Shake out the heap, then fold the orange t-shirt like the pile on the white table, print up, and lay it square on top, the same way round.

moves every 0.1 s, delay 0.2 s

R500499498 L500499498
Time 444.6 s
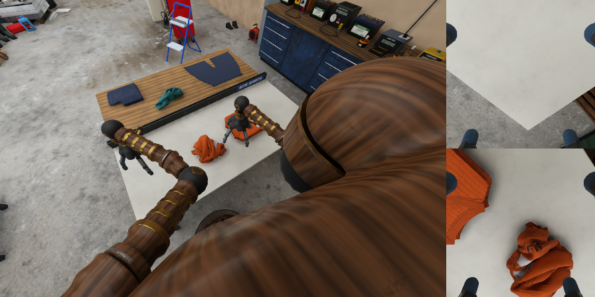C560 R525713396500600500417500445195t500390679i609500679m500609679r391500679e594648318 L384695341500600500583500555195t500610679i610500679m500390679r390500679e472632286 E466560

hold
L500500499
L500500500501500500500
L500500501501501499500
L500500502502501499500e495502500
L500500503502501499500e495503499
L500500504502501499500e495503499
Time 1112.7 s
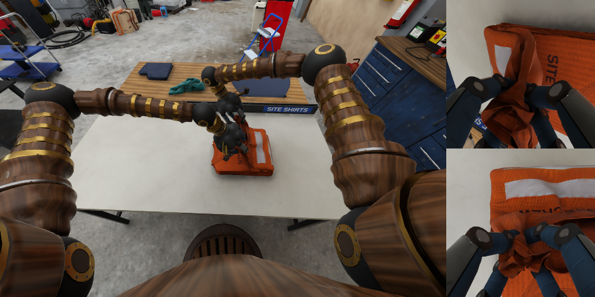C555 R525644396551585488433530432009t500489678i516501677m498517678r487503678e577549353 L523643348551585509441542432002t500508678i518498680m503486681r489502679e388560334 E495555

R523478499500500507500 L523477498500500508500
R523477499500500507500e532486489 L523478498501500508500
R523478498500500508500e532487488 L523479498501500507500
R523478498500500508500 L522480498500500507500
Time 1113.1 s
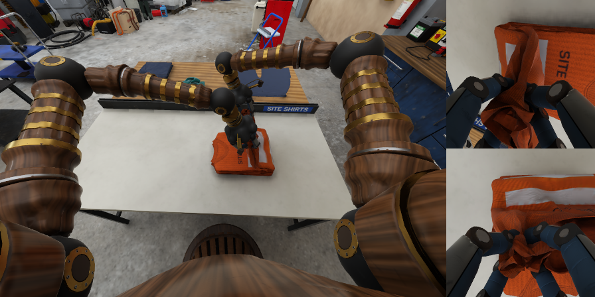C555 R534634396541591488430523432009t500489678i516501677m498517678r487503678e593542348 L533632347541591509436535432002t500508678i518498680m503486681r489502679e404548339 E495555

R522480499500500507500 L521481498500500508500
R521480499500500507500 L521481498501500507500
R521481498500500506500 L521481498501500506500
R521481498500500506500e523493486 L521481498501500506500e535485501
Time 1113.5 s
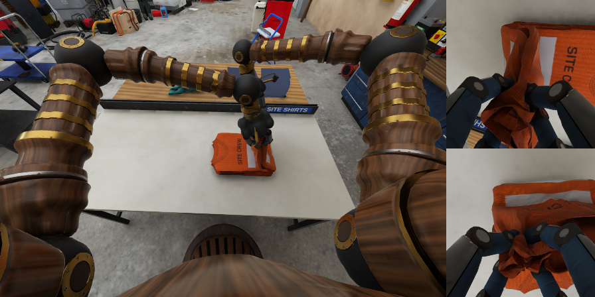C555 R544626396530595489428515432009t500489678i516501677m498517678r487503678e607538341 L542625347530595509432528432002t500508678i518498680m503487681r489502679e420541342 E495555

R520481499500500506500 L520481498501500506500e535485500
R520482498500500506500 L520482497500500506500e534488499
R519484498500500506500 L520485498500500506500
R518488498500500506500 L519488498501500506500
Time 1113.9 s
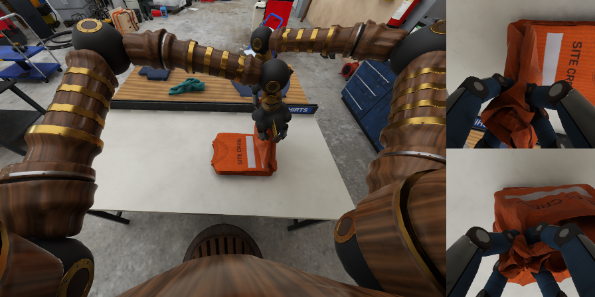C555 R553619395521597489427508432009t500489678i516501677m498517678r487503678e618535334 L551618347521597510430522432002t500508678i518498680m503487681r489502679e435534342 E495555

R517491499500500506500 L517491498501500506500
R516494499500500505500 L515494498501500504500
R515496499e511502492 L514496498501500503500
R514497498500500502500e509501493 L514497498
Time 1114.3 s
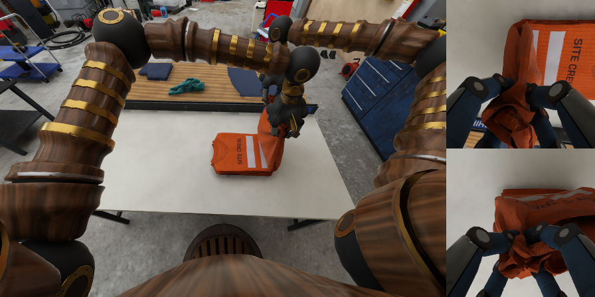C555 R561614395512599489427501432009t500489678i516501677m498517678r487503678e627536328 L559613347512599510428516432002t500508678i518498680m503487681r489502679e448531341 E495555

R514497498 L514497498500500501500
R513498498500500502500 L514498498500500502500
R513498498 L513498498e520501497
R512498498501500502500 L512498497501500501500e518498496
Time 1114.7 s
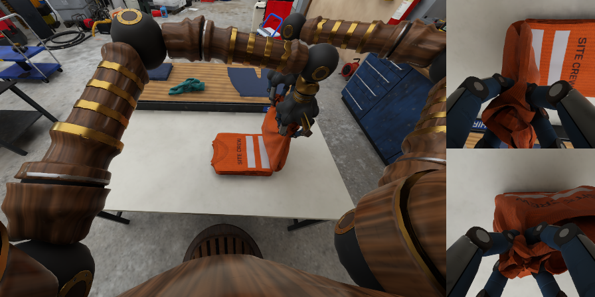C555 R568613395509599489427499432009t500489678i516501677m498517678r487503678e631536324 L566612347510599510428514432002t500508678i518498680m503487681r489502679e456532340 E495555

R509497499 L509498498501500501500e516501497
R506497499500500502500 L506498498501500502500
R504498499 L504499499
R502501499 L502501499500500501500
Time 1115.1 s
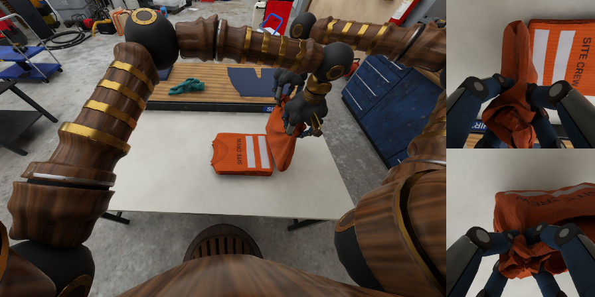C555 R572613395506599490427498432009t500489678i516501677m498517678r487503678e634537321 L571612346507599510427512432002t500508678i518498680m503487681r489502679e462531339 E495555

R500504499 L500504499
R500507499 L500507498
R500509499 L500509498
R499510499e500507502 L499510498
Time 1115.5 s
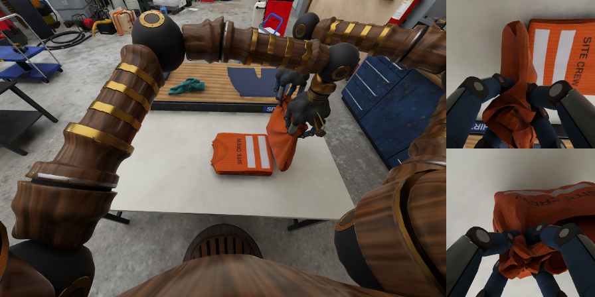C555 R574614395505599489426497432009t500489678i516501677m498517678r487503678e635538320 L572613346505599510427511432002t500508678i518498680m503487681r489502679e464533339 E495555

R499510499e499507503 L499510498
R498509498e498507504 L498509498500500499500
R498509498500500498500e496505505 L498509498500500498500
R497509499e495504506 L496509498501500497500
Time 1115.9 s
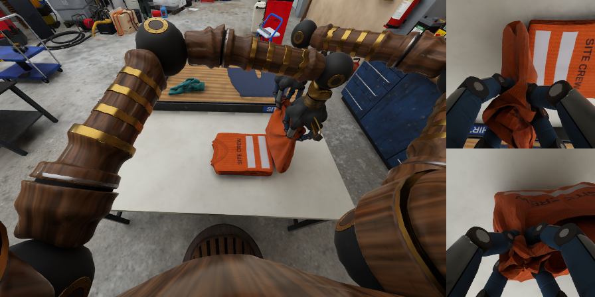C555 R574619395505599489426497432009t500489678i516501677m498517678r487503678e635541321 L572618346505599510427511432002t500508678i518498680m503487681r489502679e464536339 E495555

R495508499500500498500 L495509499500500497500
R494509499500500497500 L495508499500500497500
R494509499 L495508498
R496504499501500499500 L496505498500500499500
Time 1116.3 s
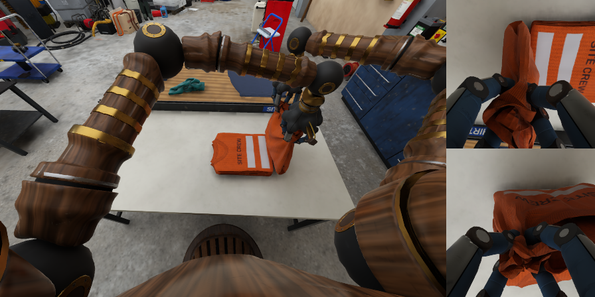C555 R573624394508599489426499432009t500489678i516501677m498517678r487503678e633541323 L571623346509599510428513432002t500508678i518498680m503487681r489502679e461538341 E495555

hold
hold
hold
R493500499500500498500 L492500499500500498500e490500502
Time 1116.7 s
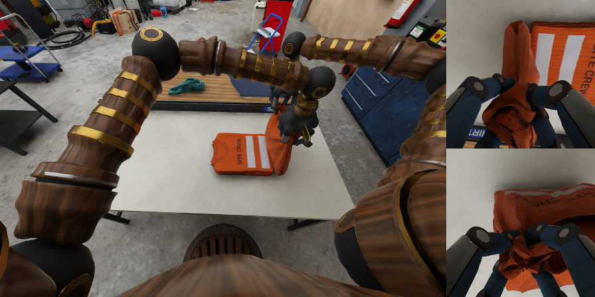C555 R572626394510599490426500432009t500489678i516501677m498517678r487503678e633542323 L570625346511599510428515432002t500508678i518498680m503487681r489502679e460539341 E495555

R487501499500500496500 L486501499500500496500e479501504
R483502500500500494500 L483502499500500494500e477502504
R482503499500500494500 L483503499500500494500e475505504
R483503499500500495500 L483503498500500495500
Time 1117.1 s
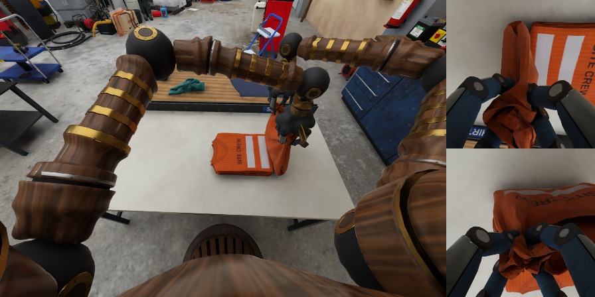C555 R569627395514598489426503433009t500489678i516501677m498517678r487503678e628541327 L567626346515598510429517432002t500508678i518498680m503487681r489502679e452539342 E495555

R485504499500500495500 L484504497500500495500
R485505499500500495500 L484505498500500495500
R483505499500499495500 L483505499500500495500
R482505499500500494500e476500516 L482505499500500494500
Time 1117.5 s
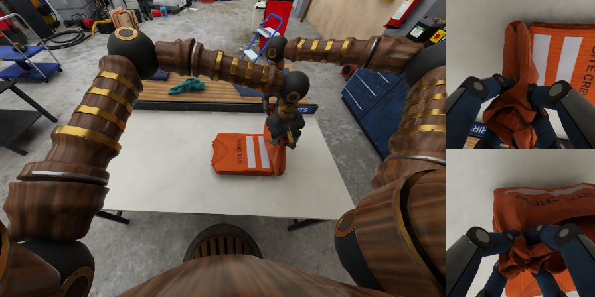C555 R563629395522597489427509433009t500489678i516501677m498517678r487503678e622541333 L561628346523597510430523432002t500508678i518498680m503486681r489502679e441541344 E495555

R481507499500500494500 L481507499500500494500
R481508499500500494500 L481509498499500494500e470511500
R481510499500500494500 L481510499499500494500e470512499
R481510499500500493500 L481511499500500494500e469513498
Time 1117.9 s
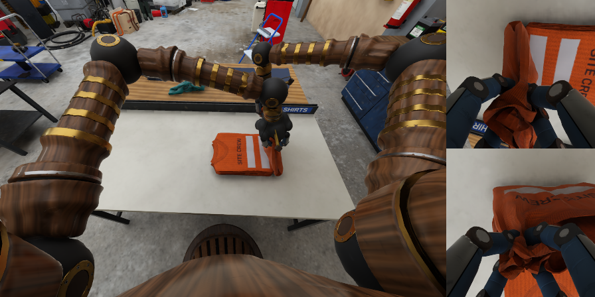C555 R555632395530595489428515432009t500489678i516501677m498517677r487503678e612541339 L553631346531595510433529432002t500508678i518498680m503486681r489502679e428545344 E495555

R481511499500500493500 L480512499500500493500
R481512499500499494500 L480512499500500493500
R480513499500499494500 L480513499500500494500
R481514499500500493500e467510514 L480514499500500494500
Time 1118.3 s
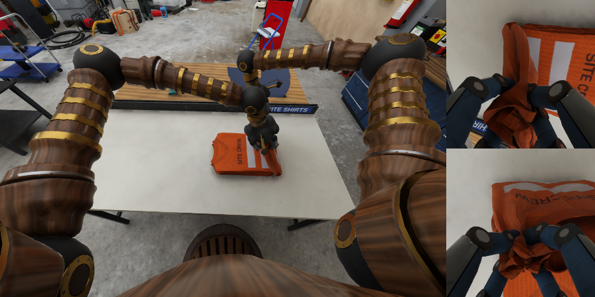C555 R548637395539591488429521433009t500489678i516501677m498517677r487503678e601544345 L546636347540591509436535432002t500508678i518498680m503486681r489502679e414551343 E495555

R481514500500500493500 L480515499500500493500
R480515500500500493500 L480516499500500493500
R480517499500500493500 L480517498500500493500
R480517499500500493500 L480517499500500493500e467520487
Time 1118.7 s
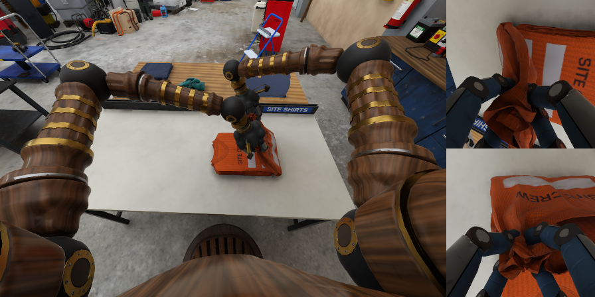C555 R540643395548587487432528432009t500489678i516501677m498517677r487503678e588549351 L538643347549587509440541432002t500508678i518498680m503486681r489502679e400560339 E495555

R481517499501500493500 L480518499500500493500
R482518499501499493500 L481518499500500493500
R483518499500499493500 L482518498500500493500
R483519499500500493500e463519504 L483519498500500493500
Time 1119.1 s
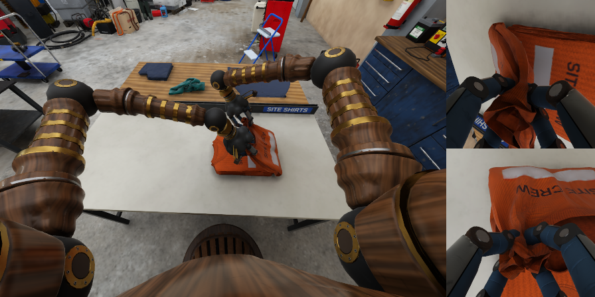C555 R532652395557581487435535432009t500489678i516501677m498517677r487503678e574556354 L530651347558581509444547432002t500508678i518498680m503486681r489502679e387570333 E495555

R483519500500500493500e462518503 L484519499500500493500
R484519499500500493500 L484520499500500494500
R485519499500499493500 L484520498500500494500e480516483
R487517499501499494500 L486518498500500493500
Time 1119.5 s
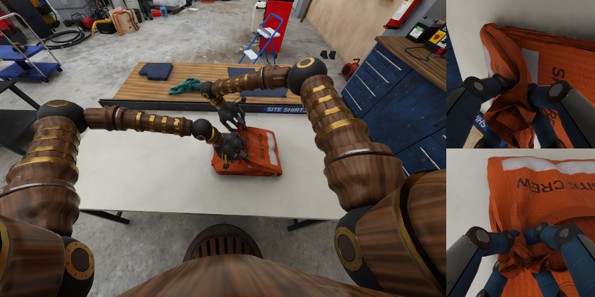C555 R525659395565575486439541432009t500489678i516501677m498517677r487503678e559563356 L523658347566575508449552431002t500508678i518498680m503486681r489502679e376580325 E495555

R489517499501500494500 L488517499500500493500
R490516499500500495500 L490516499500500495500
R491513499500499496500 L491514499500500496500
R494512499500499496500 L493513498500500496500
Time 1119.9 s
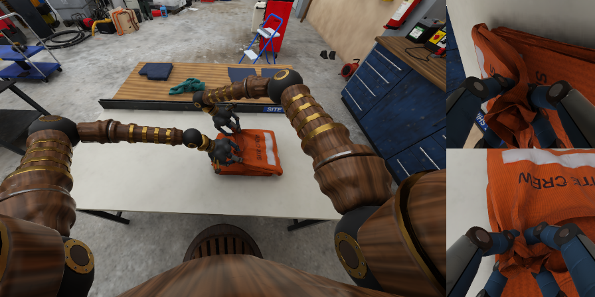C555 R520668396572568486443547432009t500489678i516501677m498517677r487503678e546573354 L518667347573568508455557431002t500508678i518497680m503486681r489501679e369587319 E495555

R495511499501500496500 L495512498499500496500
R496510499501500496500 L496510499500500497500
R496508499500499497500 L496508499500500497500
R499505499500499498500 L498504498
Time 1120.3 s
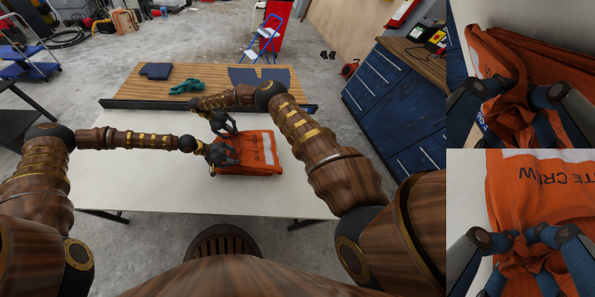C555 R517673396576564486446549432009t500489678i516501677m498517677r487503678e540577353 L515672347577563507458559431002t500508678i518497680m503486681r489501679e368589316 E495555

hold
hold
R501499499
hold
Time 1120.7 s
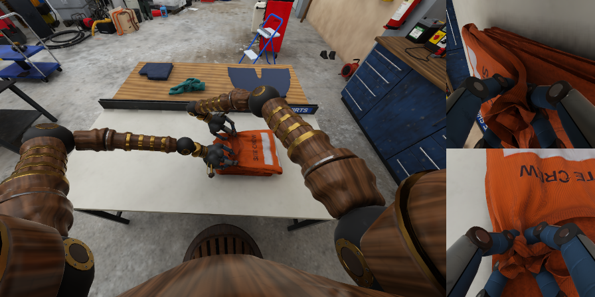C555 R516675396578561487448551432009t500489678i516501677m498517677r487503678e536581352 L514674347579561507460560431002t500508678i518497680m503486681r489501679e367589316 E495555

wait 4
Rt500529480i464499472m502463472r539497469 Lt500473480i456503466m497546463r542499465
R501498499t500515488i477499483m502476483r524497481 L501498498t500486488i471503479m497530477r526499479
R501497499t500494497i499499496m502498496r499497495 Lt500508498i496503494m497502493r498499495
R501497499t500483500i512499501m502512501r485497500 L501498499t500514500i511502499m497485498r482498500
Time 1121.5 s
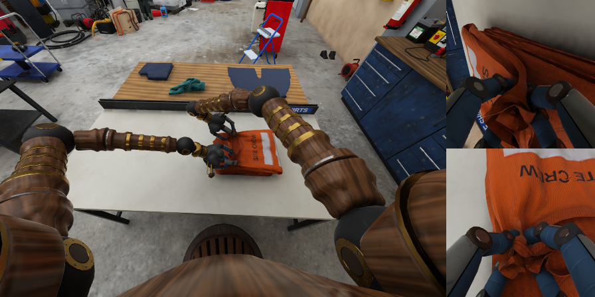C555 R516675396578561487448551432009t500488678i517501677m498517677r486503678e536580352 L514674347579561507460560431003t500509678i518498680m503486681r489502679e367589316 E495555

R501497499t500482502i513500503m502514503r483498502 L501498498t500520502i512502500m498482499r480497501
Rt500486502i512501503m502514503r484499503 L501497498t500519503i512501501m499482501r481498502
R501498499t500496501m501507502r494500502 Lt500510502i506501501m500493501r493500501
R500498499t500501500i501500500m500501500 L502498499t500501500i501500500m500499501r499500500
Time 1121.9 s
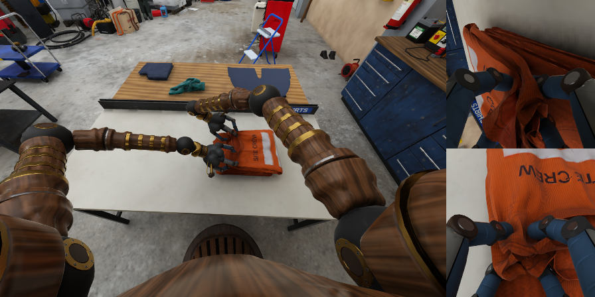C555 R516674396578561487448551432041t500469679i529500679m500530679r471499678e536580352 L513673347579561507460560431039t500529678i529500679m500471678r470500678e366588315 E495555

R500498499m500498500 Lt500495498i495500498m500503499r505500498
R500497499i498500500 L501498499t500490496i488500495m500510495r511500495
Rr501500500 Lt500488495i483500492m500516492r517500492
R500498498i499500500 L500498498
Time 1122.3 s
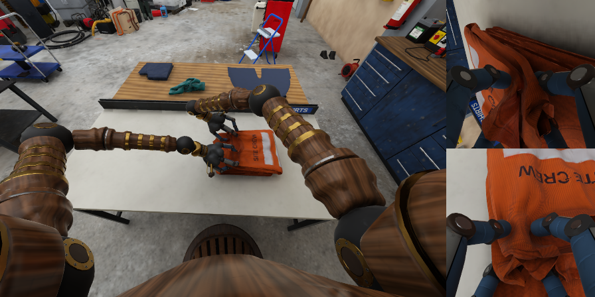C555 R516673396578561487448551432041t500470679i531500679m500531679r469500679e536579352 L513673347579561507460560431035t500527677i526500677m500472677r473500677e367588316 E495555

R499498498 L499498498i494500498m500507498r507500498
R497498499500500501500 L498498498t500501501i501500502m500499502r499500502
R494498499 L495499498500500501500t500503502i504500503m500496503r496500503e499491502
R491498499500500501500 L492499498t500503503i504500503m500495503r495500503e498487502
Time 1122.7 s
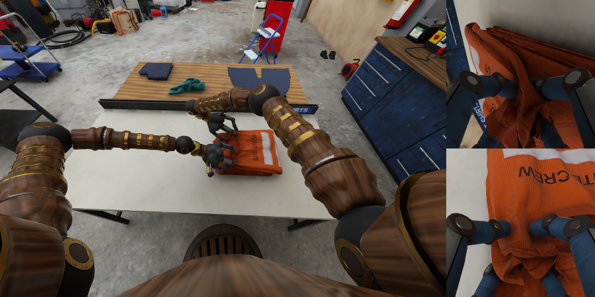C555 R515673396578562487448551431041t500470679i530500679m500530679r470500679e536579352 L512672347579561507460560431018t500520674i517500673m500482673r483500673e366587315 E495555

R489499499500500501500 L490498498500500501500t500502502i504500502m500495503r495500503e496485501
R488499499 L489498498501500501500t500502501i504500502m500496502r496500502e497485501
R488498499500500501500 L488498499500500501500t500501501m500497502e496485500
R487498499 L487498499500500502500t500501501r498500501e496484500
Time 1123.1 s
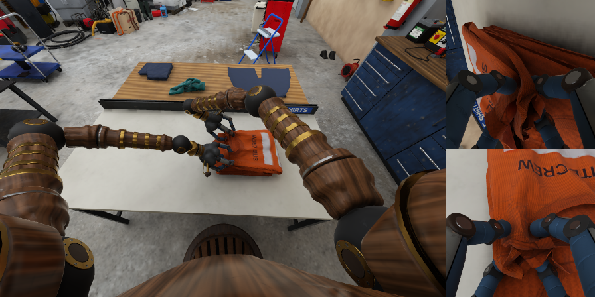C555 R510672396577562487447550431041t500470679i530500679m500530679r470500679e531580351 L508672347578562508459560431027t500524677i522500676m500477677r477500677e364582315 E495555

R487498499501500502500 L487499498i502500501m500498501r498500501
R488498499 L488498498500500501500
R488497499500500503500e487499495 L488497499500500502500
R487496499500500504500 L488496499500500504500i501500501
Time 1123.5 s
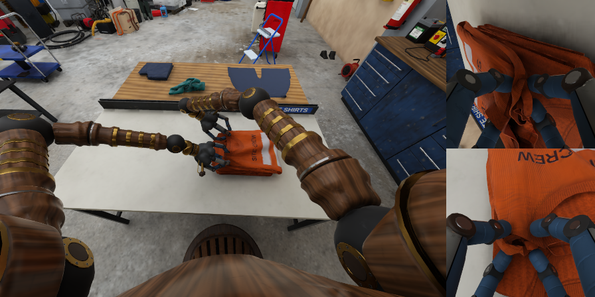C555 R504672396576564487446550432041t500470679i530500679m500530679r470500679e526581349 L501671348577564508458559431031t500525678i524500678m500474678r475500678e361576313 E495555

R487494500501500504500 L488495498500500505500t500501500
R487494498500500505500 L488494498500500505500r499500501
R489492499500500505500 L489493499500500505500
R491492499500500505500 L492493499500500505500t500505501i505500501m500497501r495500501e501481503
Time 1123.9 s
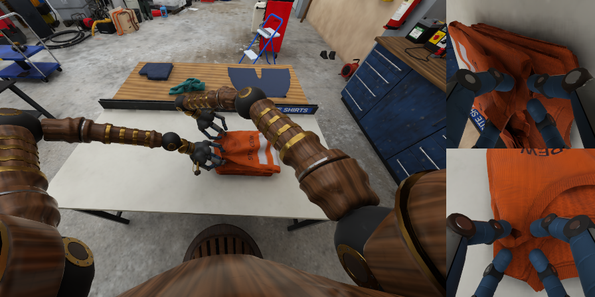C555 R497670396572568487443546432041t500470679i530500679m500530679r470500679e524579349 L495670348573568508454556431033t500525678i525500678m500473678r475500678e359570312 E495555

R494492499500500506500 L494492499501500506500t500504501m500496501
R496492499501500507500 L496491498501500507500i504500500
R498490499501500508500 L498490498500500508500t500501500m500498500
R497489499500500508500 L498489499500500508500
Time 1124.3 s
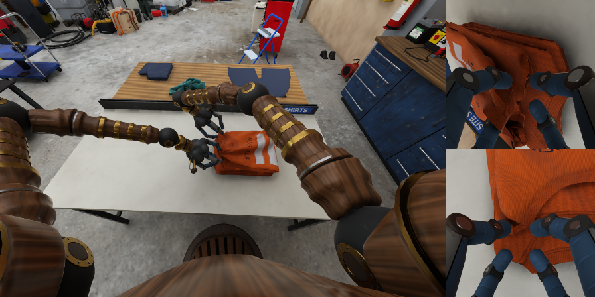C555 R493667397566574487440542432041t500470679i530500679m500530679r470500679e528575350 L491667348566574508450553432040t500529679i529500679m500469680r470500679e360561313 E495555

R498488499500500507500 L498489498500500507500
R498488499500500507500 L498488499501500507500m500501499e511476508
R499486499500500508500 L499487499501500508500e513476509
R500485499500500508500e515488504 L500485498500500508500m499502499e513477508
